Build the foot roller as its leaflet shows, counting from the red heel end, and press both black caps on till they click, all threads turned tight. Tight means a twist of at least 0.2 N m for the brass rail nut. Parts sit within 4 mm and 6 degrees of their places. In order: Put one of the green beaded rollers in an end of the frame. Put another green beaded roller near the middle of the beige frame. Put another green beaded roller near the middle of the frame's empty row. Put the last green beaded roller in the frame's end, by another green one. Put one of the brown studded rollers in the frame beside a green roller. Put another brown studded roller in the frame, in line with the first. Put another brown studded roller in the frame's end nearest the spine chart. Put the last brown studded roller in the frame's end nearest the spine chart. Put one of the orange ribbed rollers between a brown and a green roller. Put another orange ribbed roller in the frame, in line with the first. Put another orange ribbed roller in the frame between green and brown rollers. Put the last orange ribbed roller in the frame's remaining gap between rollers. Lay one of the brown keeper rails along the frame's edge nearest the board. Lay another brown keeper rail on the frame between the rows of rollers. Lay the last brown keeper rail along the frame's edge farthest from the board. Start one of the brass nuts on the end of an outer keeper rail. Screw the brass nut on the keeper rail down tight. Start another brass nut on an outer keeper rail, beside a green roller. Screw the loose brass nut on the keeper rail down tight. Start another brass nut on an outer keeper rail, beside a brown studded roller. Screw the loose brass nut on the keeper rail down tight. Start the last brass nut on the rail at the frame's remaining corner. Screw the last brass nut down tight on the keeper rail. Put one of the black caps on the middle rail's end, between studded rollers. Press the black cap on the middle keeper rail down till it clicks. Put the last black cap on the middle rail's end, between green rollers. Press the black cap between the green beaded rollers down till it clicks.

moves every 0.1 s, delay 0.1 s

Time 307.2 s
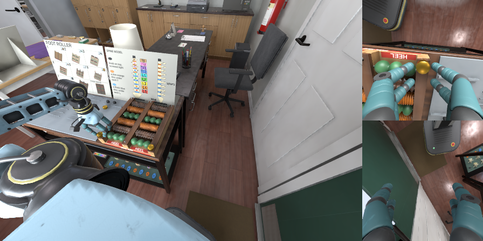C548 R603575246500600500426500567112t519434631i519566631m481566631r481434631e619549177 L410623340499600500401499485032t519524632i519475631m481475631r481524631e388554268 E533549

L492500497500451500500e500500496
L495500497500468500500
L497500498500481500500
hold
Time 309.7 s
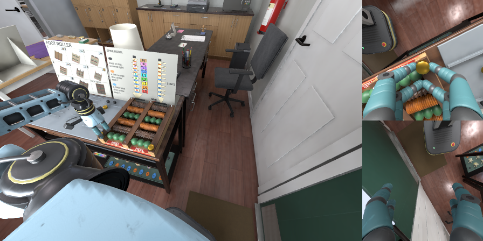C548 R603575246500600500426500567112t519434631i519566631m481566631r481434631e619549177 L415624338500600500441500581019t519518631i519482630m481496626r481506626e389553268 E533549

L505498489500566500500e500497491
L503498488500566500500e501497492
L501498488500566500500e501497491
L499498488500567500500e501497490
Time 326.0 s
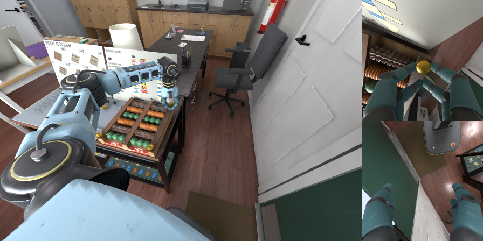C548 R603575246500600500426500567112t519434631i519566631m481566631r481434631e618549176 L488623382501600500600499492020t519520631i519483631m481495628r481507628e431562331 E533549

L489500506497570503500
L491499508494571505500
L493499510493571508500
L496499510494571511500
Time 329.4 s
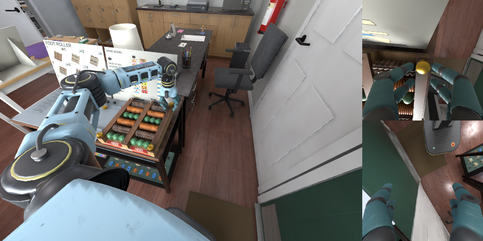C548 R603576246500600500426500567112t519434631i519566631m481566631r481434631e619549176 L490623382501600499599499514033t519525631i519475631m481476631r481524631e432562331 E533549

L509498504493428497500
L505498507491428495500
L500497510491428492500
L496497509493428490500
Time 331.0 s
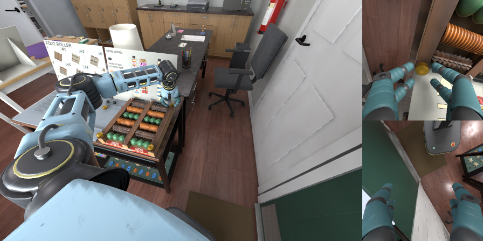C548 R603576246500600500426500567112t519434631i519566631m481566631r481434631e618549176 L488622390494596527402499479033t519525631i519475631m481476631r481524631e429564330 E533549

L497499502501481500500
hold
Lm500499500
hold
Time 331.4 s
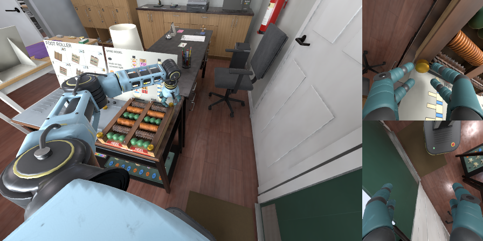C548 R603576246500600500426500567112t519434631i519566631m481566631r481434631e619549176 L488622390491596526405500468033t519525631i519475631m481476631r481524631e431564331 E533549

hold
Lt500496500i500505500m500504500r500495500
hold
Lt500496500m500504500r500495500
Lt500496500i500505500m500504500r500495500
Lt500496500i500499500m500504500r500496500
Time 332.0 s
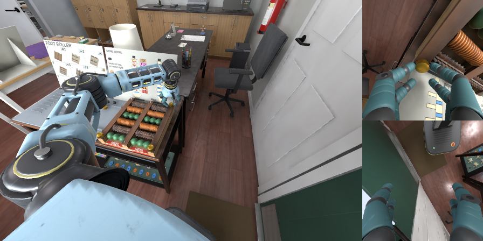C548 R603576246500600500426500567112t519434631i519566631m481566631r481434631e619549176 L488622390491596526405500468025t519520631i519479631m481480631r481519631e431564331 E533549

L500500499500502500500t500498500i500501500m500502500r500499500
L501500500500513500500t500490496i500518493m500515494r500484493
L503500500499527500500t500480491i500534483m500529485r500470484e492495497
L505499500499545500500t500475487i500540476m500535478r500465477
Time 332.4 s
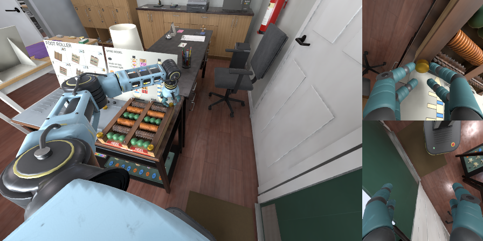C548 R603576246500600500426500567112t519434631i519566631m481566631r481434631e618549176 L488622390494596527402499480020t519517630i519481631m481493626r481505626e430564330 E533549

L506498498500559500500t500477488i500537478m500523485r500477484
L506498497500567499500t500477489i500535480m500521487r500479487
L506498495500571499500t500478490i500533482m500520488r500481488
L506498494500572500500t500479491i500533483m500519489r500482489
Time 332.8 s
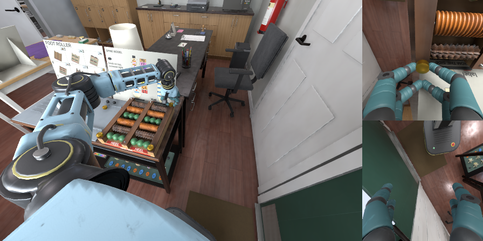C548 R603576246500600500426500567112t519434631i519566631m481566631r481434631e619549176 L491622390511596525409500541019t519517630i519482630m481494626r481504626e425563328 E533549

L505498493500572500500t500480491i500531484m500518490r500482490
L504498492499572503500t500481492i500531485m500517491r500483491
L503499491498572507500i500530485m500516491r500484491
L502499490499572510500t500482492i500529486m500515491r500485491
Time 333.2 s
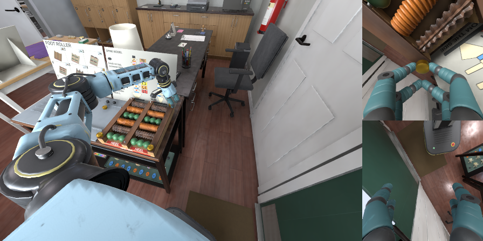C548 R603576246500600500426500567112t519434631i519566631m481566631r481434631e619549176 L493622387523597506480499598019t519517630i519482631m481494627r481504627e427564329 E533549

L501500489501572511500t500483493i500528487m500514492r500486492
L498500488504573511500i500527488m500513493r500487493e521497509
L496500489506573510500t499484494i500526488e513495505
L494500490508572509500i500525489m500512494r500488494e505496502
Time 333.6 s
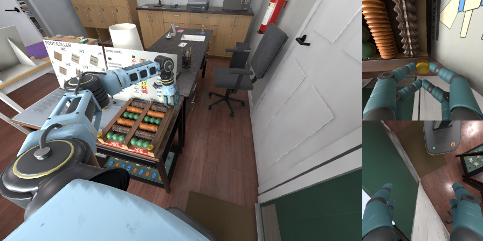C548 R603576246500600500426500567112t519434631i519566631m481566631r481434631e618549176 L493623384510599494561499580019t519518630i519482631m481494627r481505627e434563331 E533549

L492500491509572507500i500524489e498496500
L490500493508572504500t500484494m500511494r500489494
L489499495505572501500t500485494i500523490
L488499498502572500500i500522491m500510495r500490495
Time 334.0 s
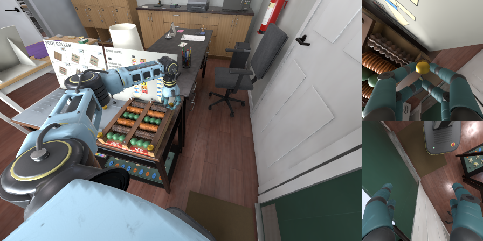C548 R603576246500600500426500567112t519434631i519566631m481566631r481434631e618549176 L490623382501600499598499518019t518518630i519482631m481493627r481505627e432562331 E533549

L488498501500572500500t500485495
L489498503497572502500t500486495r500491495
L491497506494572505500i500522491m500509495
L493497508493572508500i500521491m500509496
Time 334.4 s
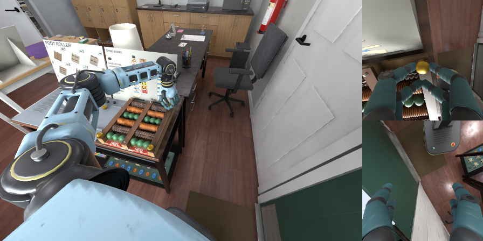C548 R603576246500600500426500567112t519434631i519566631m481566631r481434631e618549176 L486623383499600498579500438020t519518630i519482631m481493627r481505627e432562331 E533549

L496497508494572510500t500487495m500508496r500492495
L498497509497572512500i500520492r500492496
L500497508499570512500r500493496
L501497506501561512500r500492496e508492503
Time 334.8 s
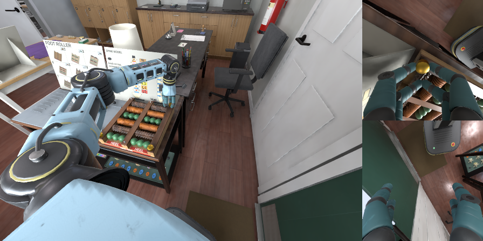C548 R603576246500600500426500567112t519434631i519566631m481566631r481434631e618549176 L485623386483598501496500400020t519518630i519482631m481493627r481505627e439562333 E533549

L502497504502548511500i500521491e505492502
L502497502502532508500e503496501
L501498501501518504500
L500498500501509501500
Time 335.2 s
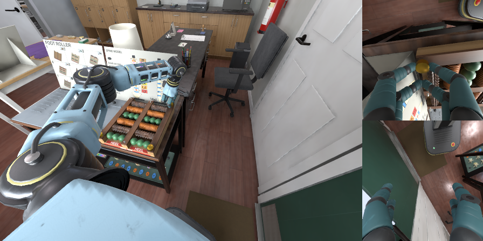C548 R603575246500600500426500567112t519434631i519566631m481566631r481434631e618549176 L486622388475596512454499411020t519518630i519482631m481493627r481505627e439560334 E533549

hold
L499498499500501500500
hold
hold
Lt500490497i500517494m500507497r500494497
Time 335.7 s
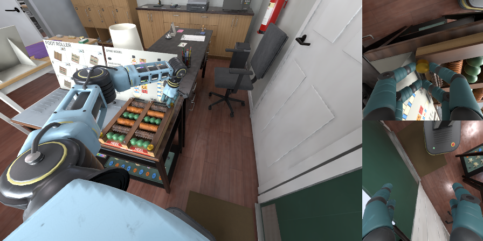C548 R603575246500600500426500567112t519434631i519566631m481566631r481434631e618549176 L486622388476596513450499413021t519518631i519481631m481493627r481506627e439560333 E533549

Lt500497499i500506498m500502499r500498499
Lt500501500i500499500m500499500r500501500
Lt500503500i500497500m500497500r500503500
Lt500505500i500495500m500495500r500505500
L500499499500497499500t500507500i500494499m500488502r500513502
L504500497498487495500t500504500i500496500m500487503r500514503
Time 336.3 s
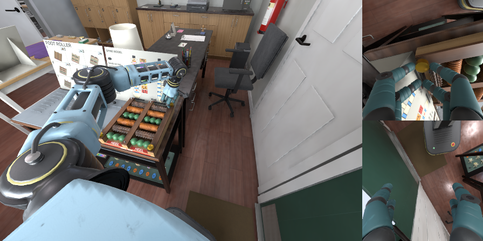C548 R603575246500600500426500567112t519434631i519566631m481566631r481434631e619549176 L486622388476596513452500412033t519525631i519475631m481485629r481514628e439560334 E533549

L506501494496473490500t500501500i500499500m500489503r500512503
L502502493496456485500r500508502
L496502493498442484500m500496501
L492502492501433484500
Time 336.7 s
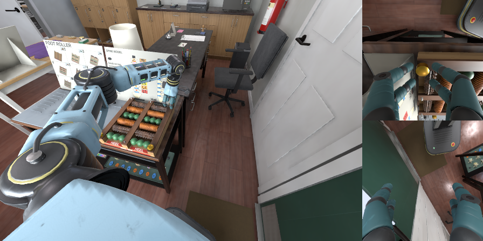C548 R603575246500600500426500567112t519434631i519566631m481566631r481434631e618549176 L487622386489599500502501400033t519525631i519475631m481477631r481523631e438561333 E533549

L492502490503429486500
L496501489503428490500
L502500489502428495500r500501500
L507499491501428498500e497499499
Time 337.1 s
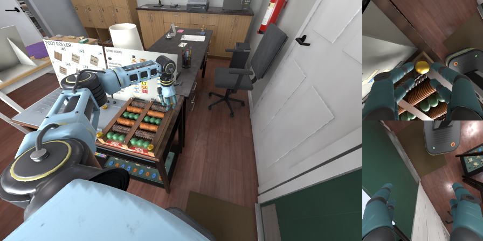C548 R603575246500600500426500567112t519434631i519566631m481566631r481434631e619549176 L486623383500600499569500428033t519525631i519475631m481476631r481524631e431562331 E533549

L510499493500428500500e503499501
L511499496500428500500e507499503
L511500498500428500500
L510499501497427499500
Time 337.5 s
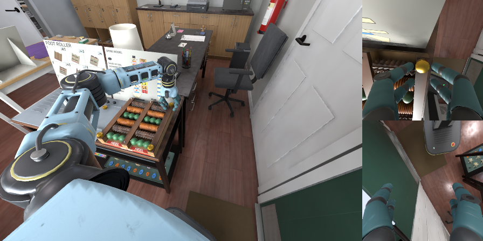C548 R603576246500600500426500567112t519434631i519566631m481566631r481434631e619549176 L490623382501600500599499514033t519525631i519475631m481476631r481524631e432562331 E533549

L509498504493427497500
L505498507491428494500
L500498510492428492500
L496498509493428491500
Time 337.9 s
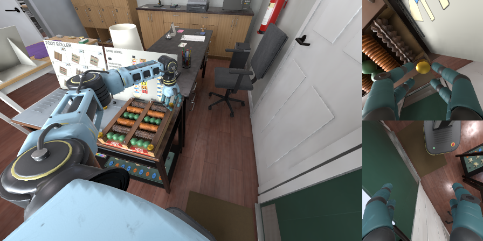C548 R603576246500600500426500567112t519434631i519566631m481566631r481434631e618549176 L492623384511599494554499584033t519525631i519475631m481476631r481525631e434563332 E533549

L493497508495428489500
L493498504498428488500
L495498502501428488500
L498498501502428492500e477493489
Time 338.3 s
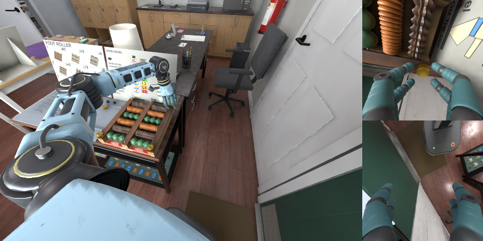C548 R603576246500600500426500567112t519434631i519566631m481566631r481434631e619549176 L490622387524597508473498596033t519525631i519475631m481476631r481525631e425564328 E533549

L500498501501428495500
L500499501500428498500
L500499501500428499500
L499499502501427500500
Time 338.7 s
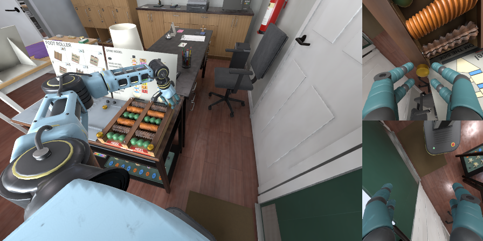C548 R603575246500600500426500567112t519434631i519566631m481566631r481434631e619549177 L490622387514596523415499553033t519525631i519475631m481476631r481525631e423562327 E533549

L498499503501429500500
L497499505501439500500
L496499506501452500500
L496499505501468500500
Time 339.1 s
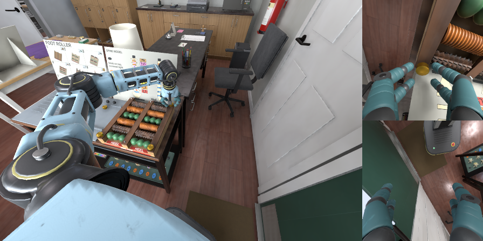C548 R603575246500600500426500567112t519434631i519566631m481566631r481434631e619549176 L489622389495596527402499483033t519524631i519475631m481476631r481525631e429563330 E533549

L496499502501481500500
L498499500
hold
hold
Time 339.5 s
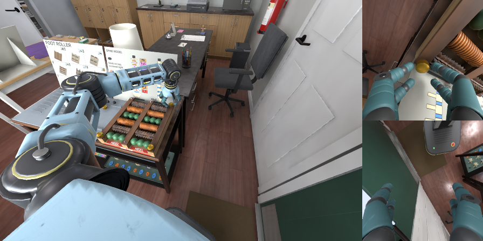C548 R603575246500600500426500567112t519434631i519566631m481566631r481434631e619549176 L488621390490596526406500467033t519524631i519475631m481476631r481525631e431563331 E533549

hold
Lt499496500i500505500m500505500r500496500
hold
Lt500496500i500505500m500505500r500496500
Lt500496500i500505500m500505500r500496500
Lt500496500i500505500r500496500
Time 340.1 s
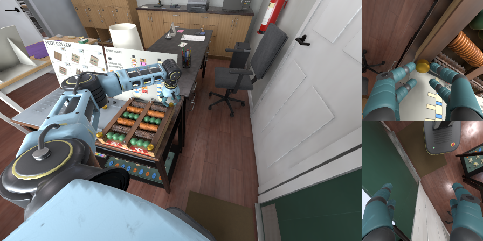C548 R603575246500600500426500567112t519434631i519566631m481566631r481434631e619549176 L488621390490596526406500467024t519520631i519480631m481481631r481520631e431563331 E533549

L499499499500502500500t500501500i500500499r500496500
L501500500500513500500t500495498i500510496m500508497r500492497
L502500500500527500500t500484494i500527488m500523489r500477490
L505500499500546500500t500474487i500539477m500534478r500466479
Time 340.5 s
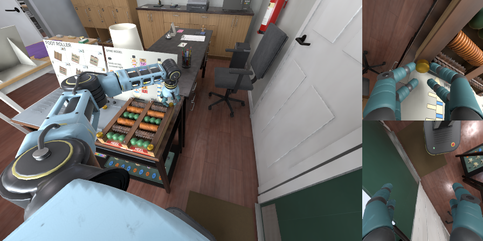C548 R603575246500600500426500567112t519434631i519566631m481566631r481434631e618549176 L488622390492596527403499474022t519519631i519481631m481487630r481514629e430563330 E533549

L506499498500560500500i500537478m500527482r500473483
L507498497500569500500t500477489i500534480m500520487r500480487
L507498495500572500500t500478490i500533481m500519488r500481488e489496495
L506498494500574500500t500479491i500532482m500518489r500482489
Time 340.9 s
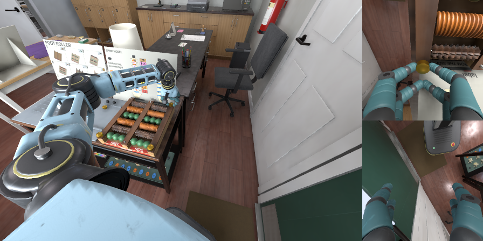C548 R603575246500600500426500567112t519434631i519566631m481566631r481434631e619549176 L491622390511596525409499541018t519518630i519483630m481496626r481506626e425563328 E533549

L505498493500574500500t500480491i500531483m500517490r500483490
L504498492499574503500
L504499491498574507500t500481492i500530485m500516491r500484491
L502499490499574510500r500485491
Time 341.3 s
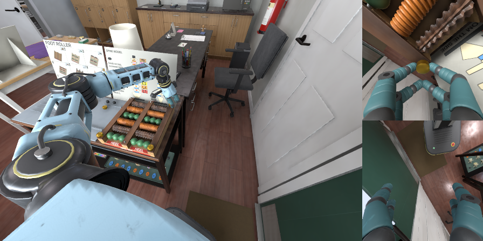C548 R603575246500600500426500567112t519434631i519566631m481566631r481434631e619549176 L493622387523597505482499598019t519518630i519483630m481495626r481506626e427563329 E533549

L501499489501574511500i500529485
L498500488504574511500m500515491
L496500489507574510500t500482492i500528486r500486492
L494500489509574508500
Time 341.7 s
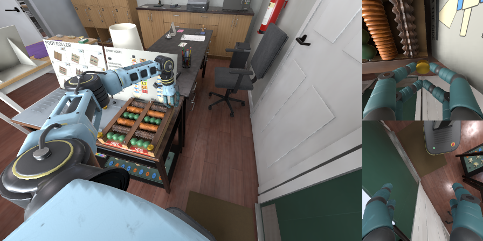C548 R603575246500600500426500567112t519434631i519566631m481566631r481434631e618549176 L493623384511599494555499584019t519518630i519483630m481495626r481506626e434564331 E533549

L492500491510574506500e495494499
L490499493508574503500
L489499496505574501500
L488498498502574500500
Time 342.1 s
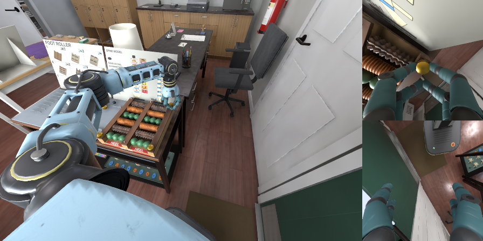C548 R603575245500600500426500567112t519434631i519566631m481566631r481434631e619549176 L489623382501600499600499502019t519518630i519483630m481495626r481506626e432562331 E533549

L489498501500573500500
L490497504497573502500
L492497506495574505500
L494496507494574508500
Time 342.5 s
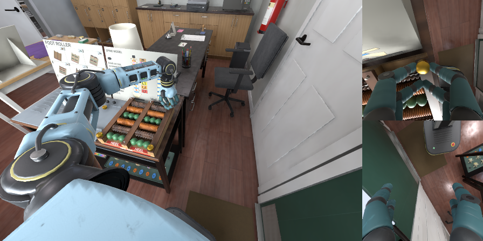C548 R603575245500600500426500567112t519434631i519566631m481566631r481434631e619549176 L486623383498600498574500433019t519518630i519483630m481495626r481506626e433562331 E533549

L497496508495574510500
L499496508498574512500
L501496508500572512500
L503496506502562512500e507494502
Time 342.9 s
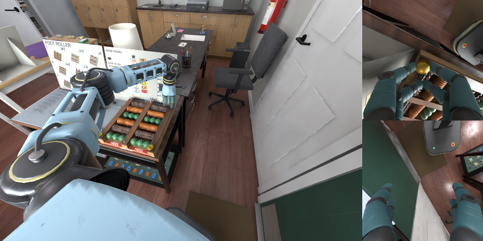C548 R603575245500600500426500567112t519434631i519566631m481566631r481434631e618549176 L485623387483599502487500401019t519518630i519482631m481495626r481506626e438561333 E533549

L503496503504549511500e502494501
L502497501503533508500e500495500
L501497500502520504500i501529485
hold
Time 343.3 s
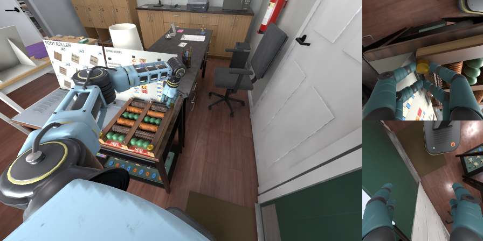C548 R603576245500600500426500567112t519434631i519566631m481566631r481434631e618549176 L486622388477596514446499416019t519518630i519482631m481495626r481506626e438560333 E533549

hold
hold
hold
Lt500491497i501516494m500508496r500493496
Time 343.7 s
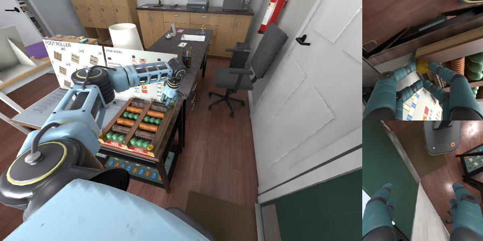C548 R603575245500600500426500567112t519434631i519566631m481566631r481434631e618549176 L486622388477596516442499419020t519518630i519482631m481495626r481507626e438560333 E533549

Lt500499500i500499500m500501500r500501500
Lt500502500i500498500m500498500r500502500
Lt500504500i500497500m500496500r500503500
Lt500506500i500496500m500489502r500509502
L500500499500497500500t499506500i500496499m500486503r500512503
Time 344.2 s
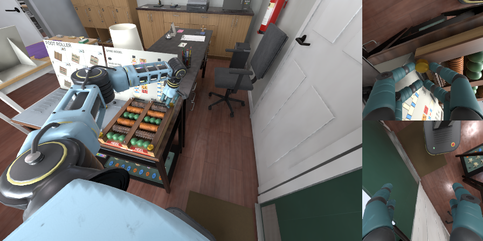C548 R603576246500600500426500567112t519434631i519566631m481566631r481434631e618549176 L486622389477596516442499419028t519522630i519478631m481491627r481511627e438560333 E533549

L504500496500487500500t499502501i500497500m500487504r500512504
L508500493500473499500i500499500m500491503r500509503
L505500493499455496500m500494501
L498500494499440493500m500496501
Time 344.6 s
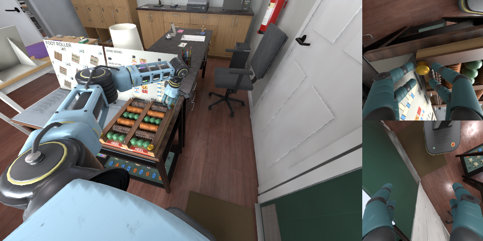C548 R603576246500600500426500567112t519434631i519566631m481566631r481434631e618549176 L488622387476597506474500403033t518524631i519475631m481477631r481523631e442560334 E533549

L492501493500431490500r500502500
L491501491502428489500
L494501490505427489500
L499501490507427490500
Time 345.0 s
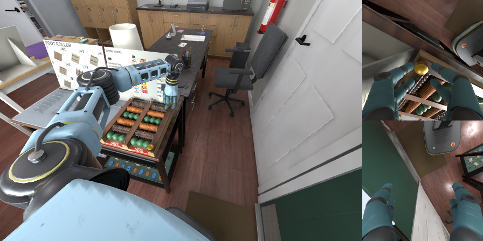C548 R603575246500600500426500567112t519434631i519566631m481566631r481434631e618549176 L486623384487599494545500411032t518524631i519475631m481476631r481524631e439562333 E533549

L504501491509426491500
L507501492509426493500
L509500494507426496500e489499496
L510500497503426498500e501498501
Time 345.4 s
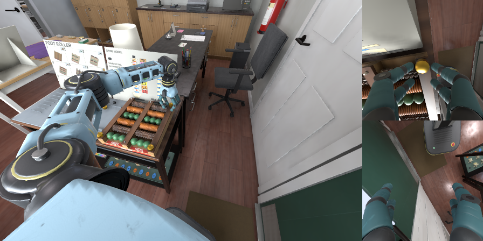C548 R603575246500600500426500567112t519434631i519566631m481566631r481434631e619549176 L488623382499600499597500477032t518524631i519475631m481476631r481524631e432563331 E533549

L511499500498427499500
L510498503493426497500
L509498505491427495500
L506498507492426493500
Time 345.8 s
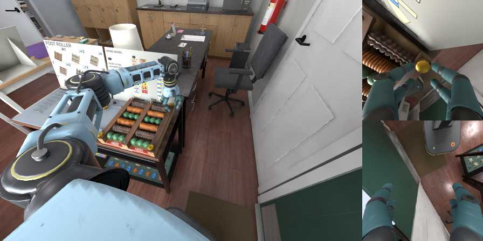C548 R603576246500600500426500567112t519434631i519566631m481566631r481434631e618549176 L492623383505600495581499559032t518524631i519475631m481476631r481524631e434563332 E533549

L501498508493427491500
L495498509495426489500
L491498507498426488500
L490497504500426488500
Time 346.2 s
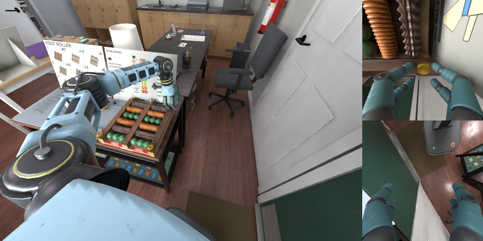C548 R603576246500600500426500567112t519434631i519566631m481566631r481434631e619549176 L491623386522598502496499600032t518524631i519475631m481476631r481524631e429564329 E533549

L493498502502427492500
L497498501502427495500
L500499501501427498500e499496500
L500499502500426499500
